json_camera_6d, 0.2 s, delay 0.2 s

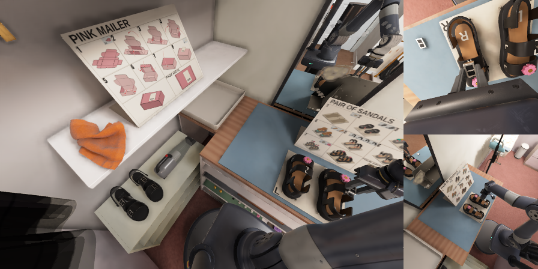R 604 214 534, 1 59 81, -81 -47 35, 23. Base. Camera 707, 0 -59 -81
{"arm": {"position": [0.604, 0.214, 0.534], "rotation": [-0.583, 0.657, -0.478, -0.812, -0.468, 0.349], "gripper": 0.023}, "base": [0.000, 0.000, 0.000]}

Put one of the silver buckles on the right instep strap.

{"arm": {"position": [0.605, 0.218, 0.542], "rotation": [-0.590, 0.649, -0.480, -0.807, -0.477, 0.347], "gripper": 0.000}, "base": [0.000, 0.000, 0.000]}
